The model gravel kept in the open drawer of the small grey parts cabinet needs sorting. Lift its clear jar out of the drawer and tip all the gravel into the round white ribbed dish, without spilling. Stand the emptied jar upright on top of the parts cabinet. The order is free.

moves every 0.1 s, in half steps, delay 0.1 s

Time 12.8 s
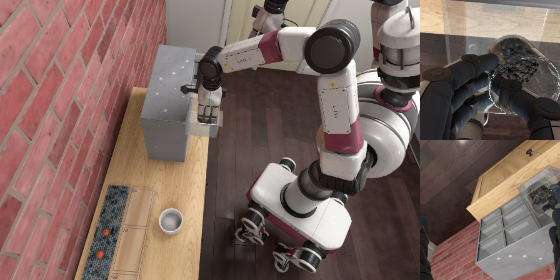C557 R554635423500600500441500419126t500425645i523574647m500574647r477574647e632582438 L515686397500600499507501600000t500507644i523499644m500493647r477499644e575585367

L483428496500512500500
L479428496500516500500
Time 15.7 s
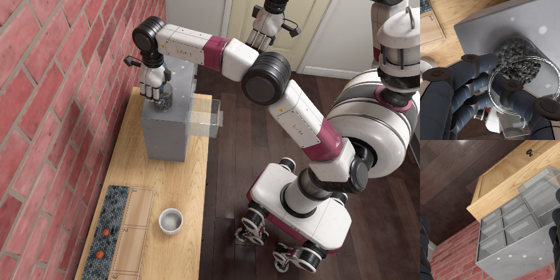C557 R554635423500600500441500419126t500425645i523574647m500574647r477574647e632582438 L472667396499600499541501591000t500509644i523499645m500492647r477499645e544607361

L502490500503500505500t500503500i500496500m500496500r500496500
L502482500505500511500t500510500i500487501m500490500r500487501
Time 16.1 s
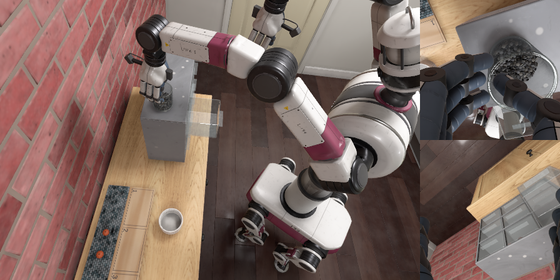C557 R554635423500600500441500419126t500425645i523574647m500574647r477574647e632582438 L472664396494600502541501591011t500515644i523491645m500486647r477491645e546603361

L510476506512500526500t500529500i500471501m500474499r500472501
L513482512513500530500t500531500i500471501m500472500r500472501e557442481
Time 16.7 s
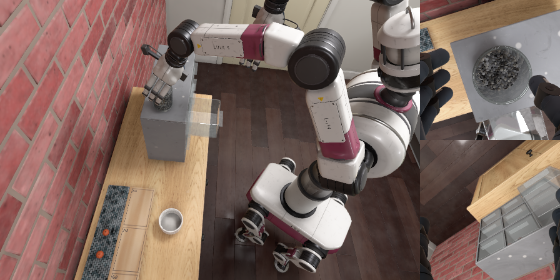C557 R554635423500600500441500419126t500425645i523574647m500574647r477574647e632582438 L475660400463592516541500591085t500552645i523450647m500449647r477450647e563586356

L512514510515500533500
L509522504516500533500
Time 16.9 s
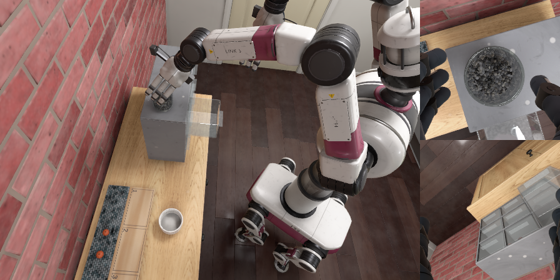C557 R554635423500600500441500419126t500425645i523574647m500574647r477574647e632582438 L477661402450583522541500591087t500553645i523448647m500448647r477448647e572581356

L505530503516500533500t500501500
L502536502516500533500
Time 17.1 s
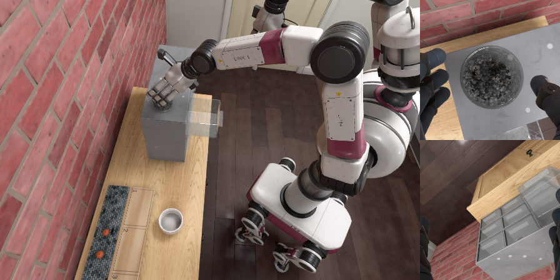C557 R554635423500600500441500419126t500425645i523574647m500574647r477574647e632582438 L477663402442577526541500591087t500553645i523448647m500448647r477448647e573581356

L500538500515500532500
L498536498513500532500
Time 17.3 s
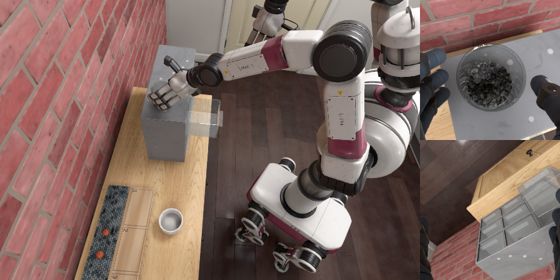C557 R554635423500600500441500419126t500425645i523574647m500574647r477574647e632582438 L477668402432566531541500591088t500554645i523448647m500448647r477448647e574581357

L498532500513500530500
L498528500512500526500
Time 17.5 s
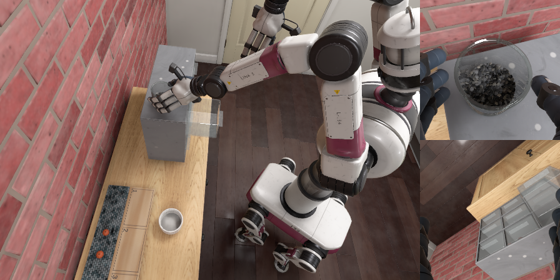C557 R554635423500600500441500419126t500425645i523574647m500574647r477574647e632582438 L477671402425557534541500591088t500554645i523448647m500448647r477448647e573582360

L496524501511500520500
L494516501507500515500
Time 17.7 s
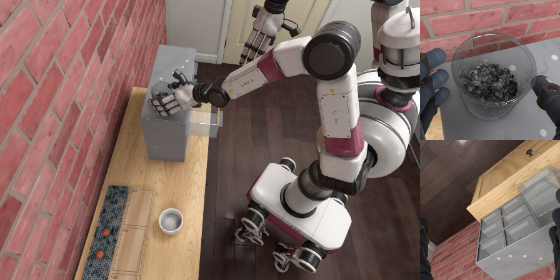C557 R554635423500600500441500419126t500425645i523574647m500574647r477574647e632582438 L477673402421551535541500591088t500554645i523448647m500448647r477448647e572583361

L496510501504500509500
hold
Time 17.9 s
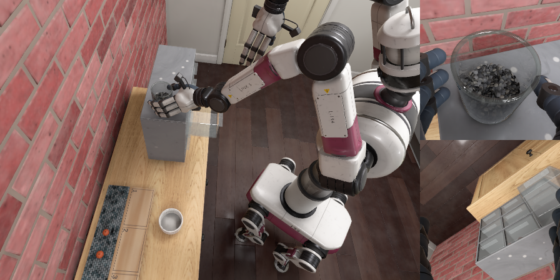C557 R554635423500600500441500419126t500425645i523574647m500574647r477574647e632582438 L476675402419546536541500591088t500554645i523448647m500448647r477448647e570585362

hold
hold
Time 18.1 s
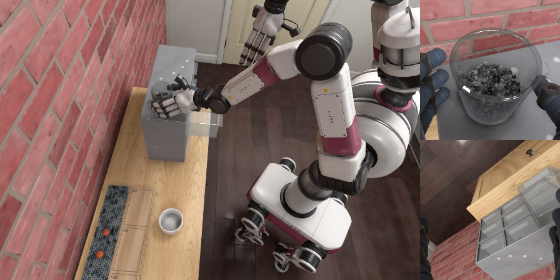C557 R554635423500600500441500419126t500425645i523574647m500574647r477574647e632582438 L476675402419545536541500591088t500554645i523448647m500448647r477448647e569586363

Lt500491500i500508500m500507500r500508500
Lt500488500i500511500m500511500r500511500
Li500511500r500511500
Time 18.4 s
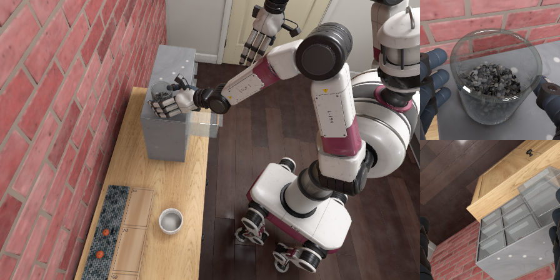C557 R554635423500600500441500419126t500425645i523574647m500574647r477574647e632582438 L476675403419546536541500591078t500549645i523453647m500453647r477454647e569586363

Lt500492500i500511500m500511500r500512500
Lt500507500i500511500m500511500r500511500
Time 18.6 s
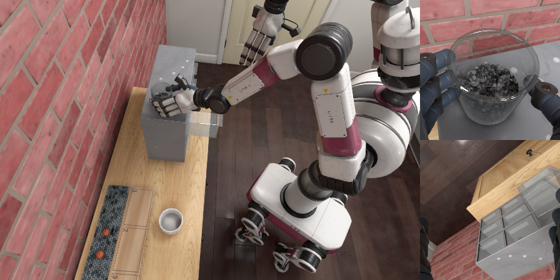C557 R554635423500600500441500419126t500425645i523574647m500574647r477574647e632582438 L476675403419546536541500591069t500544645i523458647m500458647r477458647e569586363

Lt500495499i500504499m500505499r500505499
Lt500478497i500507499m500508499r500508499
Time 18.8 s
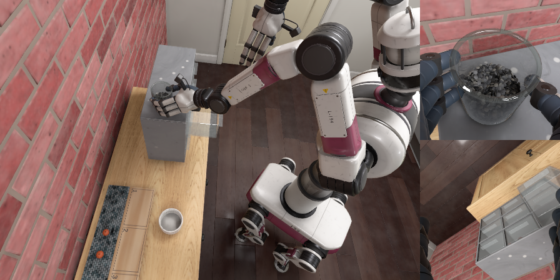C557 R554635423500600500441500419126t500425645i523574647m500574647r477574647e632582438 L476675402419545536541500591068t500548645i523463647m500462647r477462647e569586363

Lt500463492i500512497m500510498r500510498
L500498500t500466493r500512498
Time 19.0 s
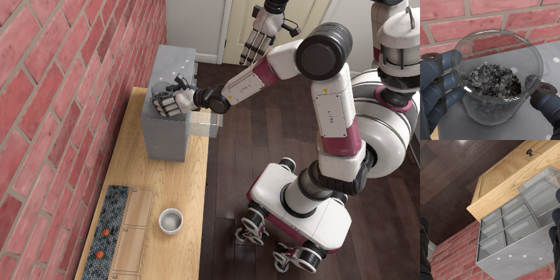C557 R554635423500600500441500419126t500425645i523574647m500574647r477574647e632582438 L476675403419546536541500591065t500545645i523463646m500462647r477462647e569586363

L500494500t500464490i500521496m500520496r500521496
L499488496i500522495m500522496r500522496
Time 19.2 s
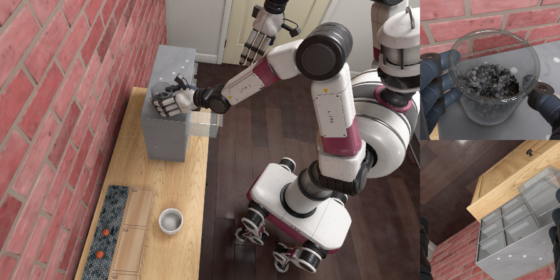C557 R554635423500600500441500419126t500425645i523574647m500574647r477574647e632582438 L476675403419546536541500591064t500542645i523462646m500460647r477461647e569586363

L499480486498502502500
L499476467497504505500
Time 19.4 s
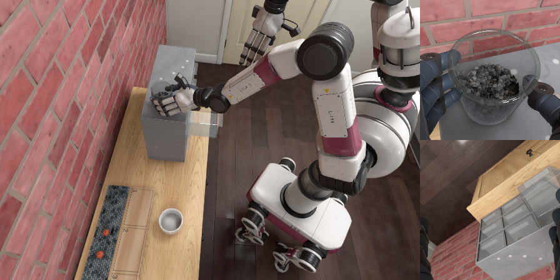C557 R554635423500600500441500419126t500425645i523574647m500574647r477574647e632582438 L476673401419545537541501591064t500542645i523463646m500461647r477461647e570584361

L499474449493506508500i500520496m500523496r500523496e503478456
L499476431490508508500e498478445
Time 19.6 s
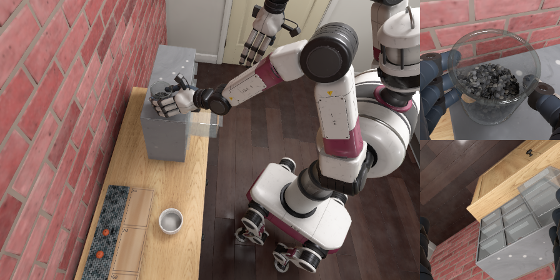C557 R554635423500600500441500419126t500425645i523574647m500574647r477574647e632582438 L476670396418544537543504590064t500543645i523463646m500461647r477461647e570582356

L499482418488510511500e492480434
L499494412487512513500e483486430
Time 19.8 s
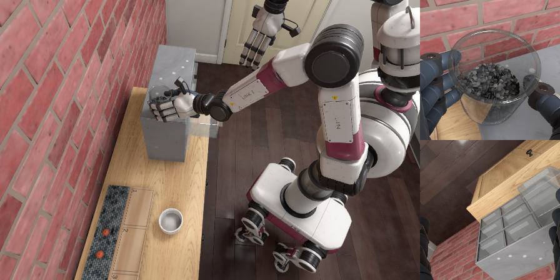C557 R554635423500600500441500419126t500425645i523574647m500574647r477574647e632582438 L476668390418543538545508589064t500543645i523463646m500461647r477462647e570581353

L499508410485512514500e476496436
L497520413485512514500e471504443
